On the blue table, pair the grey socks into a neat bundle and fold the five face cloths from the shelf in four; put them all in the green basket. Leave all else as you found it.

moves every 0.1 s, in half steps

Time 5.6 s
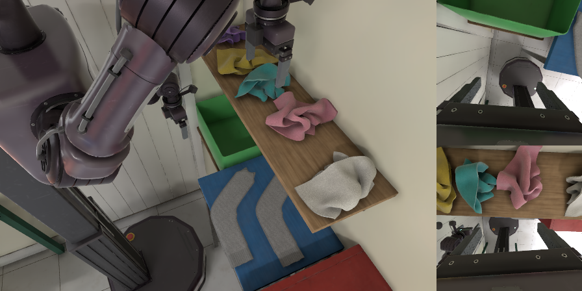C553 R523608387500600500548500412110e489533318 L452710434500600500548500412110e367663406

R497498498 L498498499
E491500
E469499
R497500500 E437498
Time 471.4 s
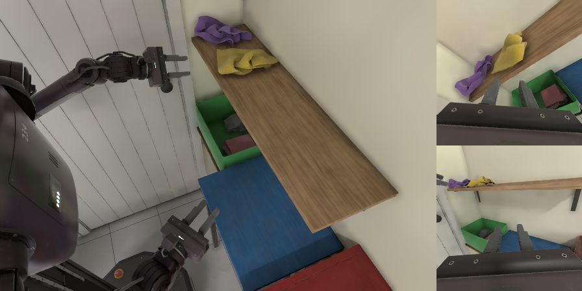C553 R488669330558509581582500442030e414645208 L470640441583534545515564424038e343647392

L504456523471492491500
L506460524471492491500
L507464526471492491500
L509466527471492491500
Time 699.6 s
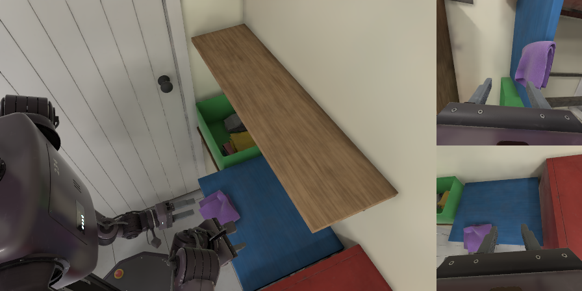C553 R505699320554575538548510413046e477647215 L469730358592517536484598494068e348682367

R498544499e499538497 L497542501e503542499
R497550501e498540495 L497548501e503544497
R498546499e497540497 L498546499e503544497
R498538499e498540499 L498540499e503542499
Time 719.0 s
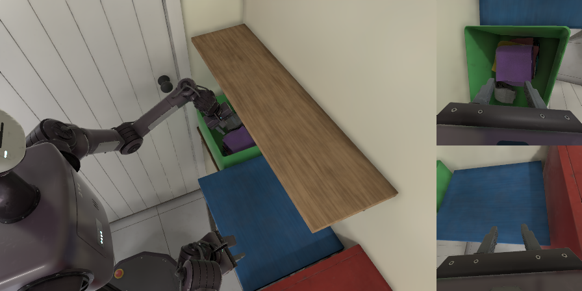C553 R505722320554575538548510413046e478671216 L503727447542589517417545467058e408694409

hold
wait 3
R497498497500500500540 L495484496502500494540e497506492
R495496496500500500540 L490466494504500489540
R494496493500498500540 L483452489507500483540
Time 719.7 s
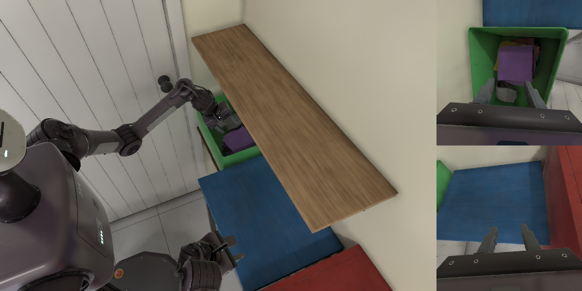C553 R505721320554575538548510413046e478671215 L502724446546587518419549467058e406696408

R495494491500500500540 L479442487509500478540
R495494491500500500540 L474444483510502476534
R494492493501500498539 L471450482510502476500
R494492493501500496500 L468460478509500478500
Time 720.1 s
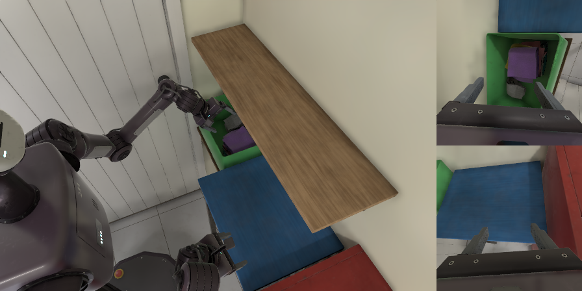C553 R504720319554575539548510413090e477670214 L497713443560576524429565472100e395701406

R494492493502502494500 L465466475508500480500e447526472
R496494494503502493500 L460468471507500481500e444524467
R496492494504500491500 L456472470506500481500e437520464
R495490491504500491500 L451476465506500481500e428518458
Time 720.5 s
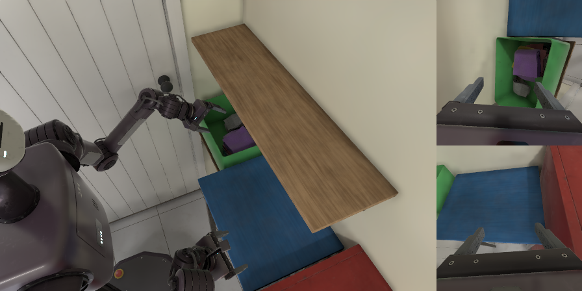C553 R503719318558571540548509413100e475668210 L489706437570565528439576476100e381706399

R494490493504502491500 L450478463507500483500e425516451
R493490495504502491500 L452482464507500483500e423512439
R496490494504502491500 L454490464507500483500e421508429
R493490497504500489500 L454496464506500485500e424502426
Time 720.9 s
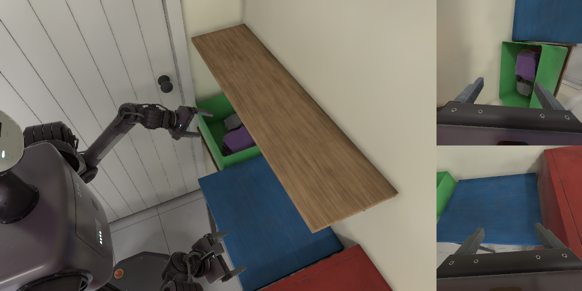C553 R502717316563566540548508412100e473664206 L478702429578554531450584480100e364709385

R495488491504502489500 L456500465505500487500e431496425
R497486490506504490500 L460504467504500489500e438492423
R497488490506502490500 L463506468504500491500e448486425
R497492490504502491500 L472506474503500493500
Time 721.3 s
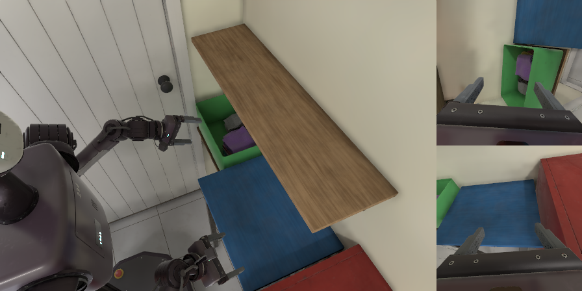C553 R501715315568560542547508412100e474661206 L469703422583546532457589483100e350707369

R499494491500502494500 L481506482502500494500
L490504492
R500498500501502498500
R500498500
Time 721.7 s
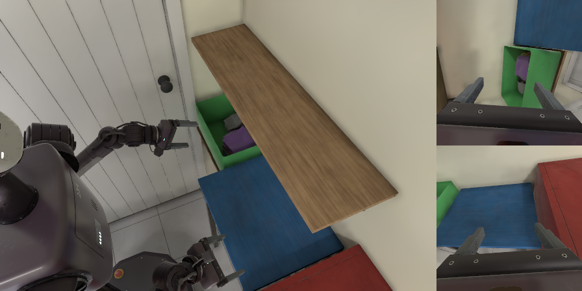C553 R501715313570558541546507412100e476662209 L467704419584544533459590484100e346705363

hold
hold
L496498499
hold
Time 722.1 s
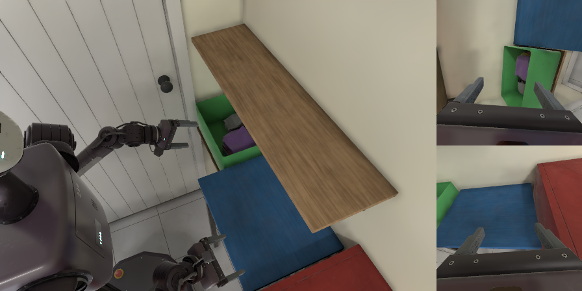C553 R501714313571557541546507412100e476662209 L467704419584544533459590484100e346705363

hold
hold
hold
hold
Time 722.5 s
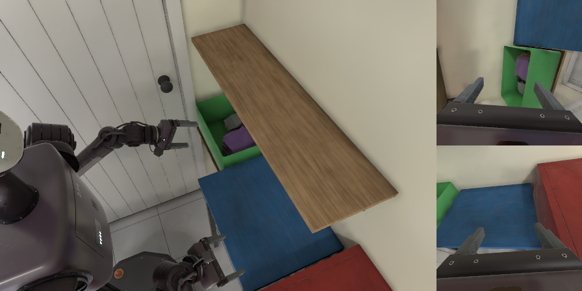C553 R501714313571557541546507412100e476662209 L467704419584544533459590484100e346705363

hold
hold
hold
hold
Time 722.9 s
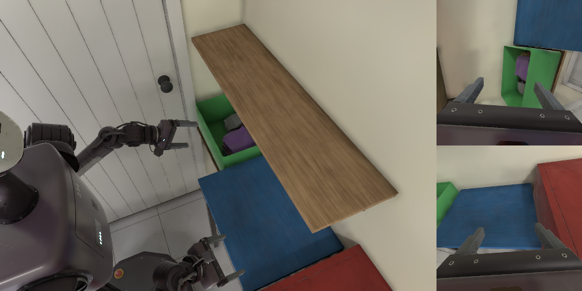C553 R501714313571557541546507412100e476662209 L467704419584544533459590484100e346705363

done
